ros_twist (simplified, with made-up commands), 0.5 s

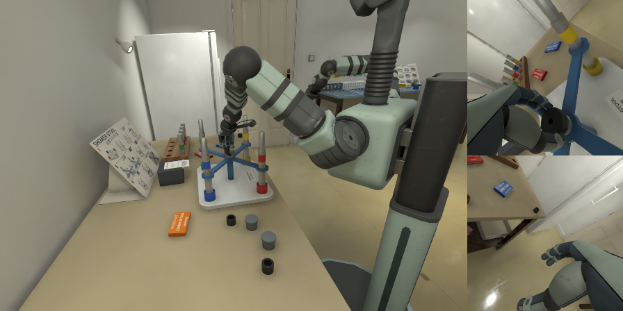R 475 -321 223, -1 0 -100, 97 -26 -1, 64, tips 12 0 105, 20 77 105, 5 77 106, -9 34 55. L 526 164 164, -2 -1 -100, -94 34 1, 36, tips 12 -13 105, 21 -62 105, 6 -62 105, -8 -34 55. Base. Camera -149 755 521, 68 -62 -40, -69 -72 -5

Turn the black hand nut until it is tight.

right_twist: {linear: {x: 0.000, y: 0.002, z: 0.000}, angular: {x: 0.00, y: 0.00, z: 0.00}}
right_gripper: {position: 0.065}
right_thumb: {thumb_x: 0.000, thumb_y: 0.000, thumb_z: 0.000}
right_index: {index_x: 0.000, index_y: 0.000, index_z: 0.000}
right_middle: {middle_x: 0.000, middle_y: 0.000, middle_z: 0.000}
right_ring: {ring_x: 0.000, ring_y: 0.000, ring_z: 0.000}
left_twist: {linear: {x: -0.001, y: 0.001, z: -0.001}, angular: {x: -0.02, y: 0.01, z: -1.50}}
left_gripper: {position: 0.019}
left_thumb: {thumb_x: 0.002, thumb_y: -0.039, thumb_z: -0.007}
left_index: {index_x: -0.001, index_y: 0.024, index_z: -0.001}
left_middle: {middle_x: 0.000, middle_y: 0.021, middle_z: -0.004}
left_ring: {ring_x: 0.000, ring_y: 0.000, ring_z: -0.007}
cmd_vel: {linear: {x: 0.000, y: 0.000}, angular: {z: 0.000}}
